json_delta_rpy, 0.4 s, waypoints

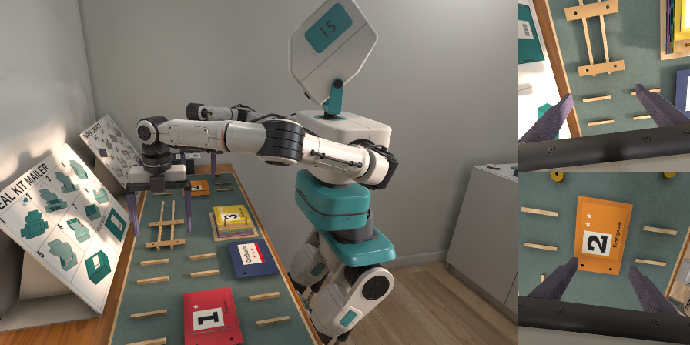R 482 -219 71, 0 1 -100, -100 -3 0, 96. L 587 167 91, 0 0 -100, -100 -2 0, 117. Base. Camera 503 885 505, -21 -91 -35, -98 21 3

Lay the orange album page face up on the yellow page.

{"right": {"position": {"x": 14.2, "y": -44.6, "z": -8.6}, "rotation": {"roll": -0.5, "pitch": 0.0, "yaw": 0.1}}, "left": {"position": {"x": 0.0, "y": 0.1, "z": -0.1}}}
